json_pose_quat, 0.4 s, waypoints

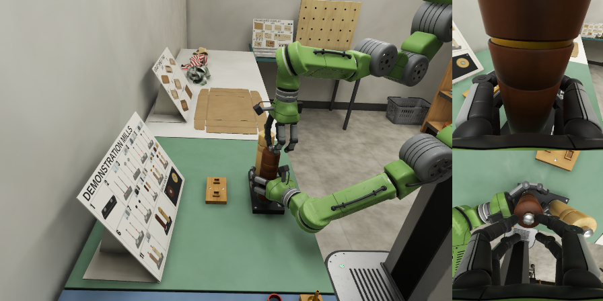R 593 50 1027, 0 0 -100, 27 -96 0, 27, tips 18 -21 147, 18 22 147, -18 21 147, -18 -21 146. L 632 13 899, 46 -88 -10, -89 -46 0, 24, tips 18 20 147, 18 -20 146, -18 -20 146, -18 20 146. Base. Camera 787 821 1480, -4 -85 -52, -100 2 5
{"right": {"position": [0.593, 0.050, 1.027], "rotation": [0.001, 0.990, 0.138, 0.001], "gripper": 0.027, "thumb": [0.018, -0.021, 0.147], "index": [0.018, 0.022, 0.147], "middle": [-0.018, 0.021, 0.147], "ring": [-0.018, -0.021, 0.146]}, "left": {"position": [0.632, 0.013, 0.899], "rotation": [0.348, 0.635, -0.385, 0.572], "gripper": 0.024, "thumb": [0.018, 0.020, 0.147], "index": [0.018, -0.020, 0.146], "middle": [-0.018, -0.020, 0.146], "ring": [-0.018, 0.020, 0.146]}, "base": [0.000, 0.000, 0.000]}

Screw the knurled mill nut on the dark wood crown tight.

{"right": {"position": [0.605, 0.037, 1.027], "rotation": [-0.001, 0.817, 0.577, 0.000], "thumb": [0.018, -0.022, 0.147], "ring": [-0.018, -0.021, 0.147]}, "left": {"thumb": [0.018, 0.020, 0.146]}}
